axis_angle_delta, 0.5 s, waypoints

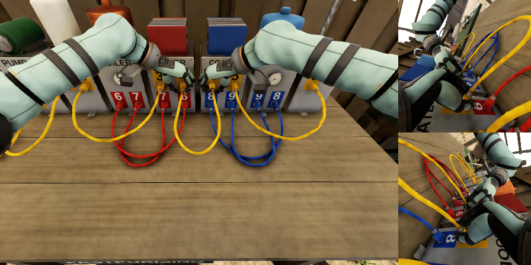R 699 -38 118, 41 10 -91, 10 98 15, 23, tips 12 22 104, 18 57 105, 3 57 105. L 700 53 118, 34 -15 -93, 2 99 -15, 23, tips 12 -22 104, 18 -57 106, 3 -57 105. Base. Head 0 27. Camera 253 0 390, 70 0 -71, 0 -100 0

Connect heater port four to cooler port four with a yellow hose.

right position: -1.1 -0.3 2.5; gripper: 2.2; thumb: 0.0 0.0 0.0; index: 0.0 0.0 0.0; middle: 0.0 0.0 0.0
left position: -1.0 0.3 2.4; gripper: 2.2; thumb: 0.0 0.0 0.0; index: 0.0 0.0 0.0; middle: 0.0 0.1 0.0
base: 0.0 0.0 0.0
head: 0.1 0.1
